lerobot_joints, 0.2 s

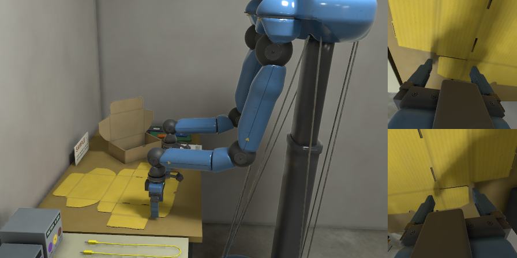R joints -4 2 84 4 -85 5, 445 -174 29, 0 7 -100, -2 -100 -7, 94. L joints -11 4 81 4 -85 9, 451 131 28, -1 -7 -100, -2 -100 7, 94. Torso joints 789. Base. Camera 264 1313 798, 4 -94 -34, -100 -6 4
{"right_j1.pos": -3.9, "right_j2.pos": 2.2, "right_j3.pos": 83.6, "right_j4.pos": 4.1, "right_j5.pos": -85.4, "right_j6.pos": 4.6, "right_grip.pos": 100, "left_j1.pos": -10.6, "left_j2.pos": 4.4, "left_j3.pos": 80.9, "left_j4.pos": 3.8, "left_j5.pos": -84.9, "left_j6.pos": 9.4, "left_grip.pos": 100, "t1.pos": 788.7, "forward.pos": 0.0, "left.pos": 0.0, "turn_left.pos": 0.0}

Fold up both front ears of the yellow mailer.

{"right_j1.pos": -4.1, "right_j2.pos": 2.5, "right_j3.pos": 80.4, "right_j4.pos": 4.2, "right_j5.pos": -82.5, "right_j6.pos": 5.0, "right_grip.pos": 100, "left_j1.pos": -11.2, "left_j2.pos": 5.1, "left_j3.pos": 77.3, "left_j4.pos": 3.9, "left_j5.pos": -81.9, "left_j6.pos": 9.3, "left_grip.pos": 100, "t1.pos": 788.7, "forward.pos": 0.1, "left.pos": 0.1, "turn_left.pos": 0.0}
